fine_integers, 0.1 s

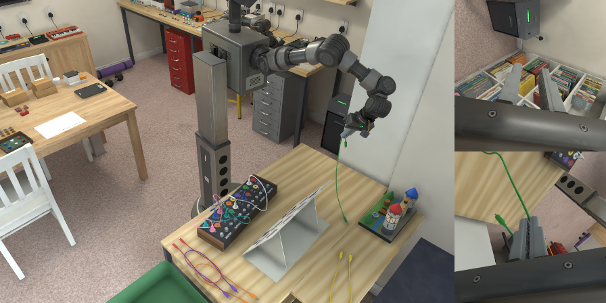R 94 -722 1236, -8 48 -87, -83 45 33, 2. L 639 226 1156, 76 -5 -64, 63 -19 76, 25. Base. Camera -1014 -1430 2115, 45 64 -62, 81 -58 -2
9393,-72235,123577,-13884,25385,7137,175,63884,22593,115621,18861,15216,8288,2465,0,0,0

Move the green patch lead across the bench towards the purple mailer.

10226,-68959,126009,-13847,23467,8088,0,63923,22535,115641,18856,15208,8287,2465,10,0,2
